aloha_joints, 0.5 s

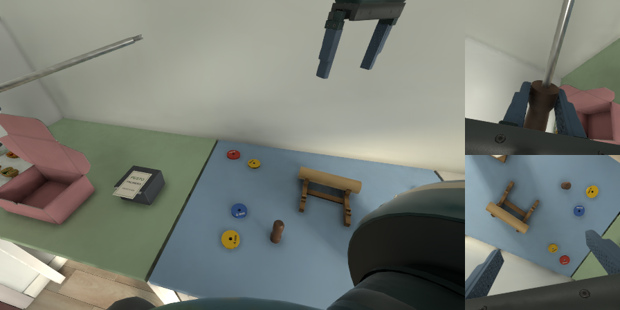R joints -6 121 31 95 -55 108 -159, 353 -400 476, 0 0 -100, 0 100 0, 110. L joints 133 52 -120 136 -157 72 26, 510 181 463, 99 -3 -10, -10 -24 -97, 31. Torso joints 500. Base. Head -26 40. Camera 106 -37 578, 69 -34 -64, -45 -90 0
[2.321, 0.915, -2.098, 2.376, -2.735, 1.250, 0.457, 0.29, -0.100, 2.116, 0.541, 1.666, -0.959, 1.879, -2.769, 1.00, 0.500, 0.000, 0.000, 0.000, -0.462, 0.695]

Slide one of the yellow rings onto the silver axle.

[2.320, 0.916, -2.096, 2.376, -2.736, 1.251, 0.462, 0.00, -0.098, 2.115, 0.541, 1.667, -0.959, 1.879, -2.768, 1.00, 0.500, 0.000, 0.000, -0.001, -0.462, 0.695]
